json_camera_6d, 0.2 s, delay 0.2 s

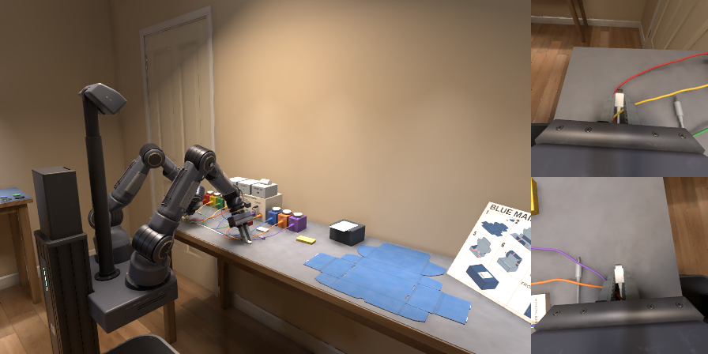R -81 281 1353, 35 93 -12, -65 15 -75, 16. L -461 214 1669, -52 58 63, 71 -13 70, 16. Base. Camera 560, 1 -98 -20
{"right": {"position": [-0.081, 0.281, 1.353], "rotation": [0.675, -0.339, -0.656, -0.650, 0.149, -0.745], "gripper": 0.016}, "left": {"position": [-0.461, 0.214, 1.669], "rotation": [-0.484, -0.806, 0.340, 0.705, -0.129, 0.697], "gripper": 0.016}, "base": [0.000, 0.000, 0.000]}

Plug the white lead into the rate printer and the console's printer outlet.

{"right": {"position": [-0.087, 0.260, 1.352], "rotation": [0.700, -0.344, -0.626, -0.616, 0.153, -0.773], "gripper": 0.000}, "left": {"position": [-0.457, 0.194, 1.659], "rotation": [-0.470, -0.809, 0.353, 0.730, -0.131, 0.671], "gripper": 0.000}, "base": [0.000, 0.000, 0.000]}
